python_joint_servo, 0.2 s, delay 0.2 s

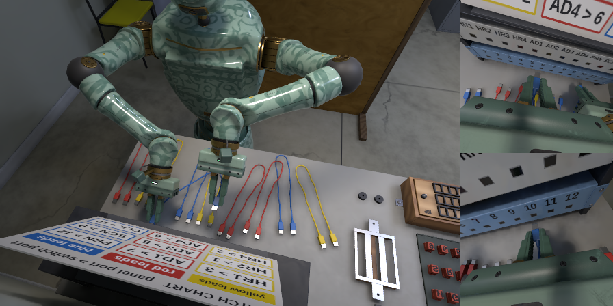R joints 121 8 -122 89 73 -70 -58, 675 -22 68, 75 -1 -66, -2 -100 -1, 14. L joints 135 37 -114 109 88 -75 -80, 635 164 186, 71 -1 -70, -1 -100 0, 14. Torso joints 214. Base. Camera 905 270 805, -55 -14 -82, -22 97 -2
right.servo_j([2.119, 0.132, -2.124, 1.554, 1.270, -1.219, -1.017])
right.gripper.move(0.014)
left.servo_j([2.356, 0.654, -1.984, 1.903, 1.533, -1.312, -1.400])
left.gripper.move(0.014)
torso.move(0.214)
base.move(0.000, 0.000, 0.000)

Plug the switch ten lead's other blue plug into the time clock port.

right.servo_j([2.097, 0.128, -2.124, 1.511, 1.254, -1.191, -1.050])
right.gripper.move(0.000)
left.gripper.move(0.000)
